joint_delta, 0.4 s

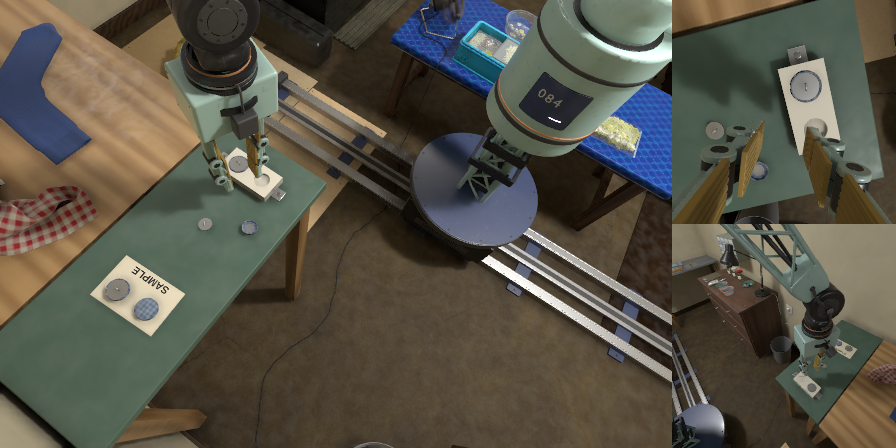R joints 30 49 93 0 38 -98, 759 -425 87, 0 0 -100, -93 37 0, 45. Torso joints 147. Camera 1026 -123 712, -41 -15 -90, -56 82 11

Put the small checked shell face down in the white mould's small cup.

R458518476505507686500
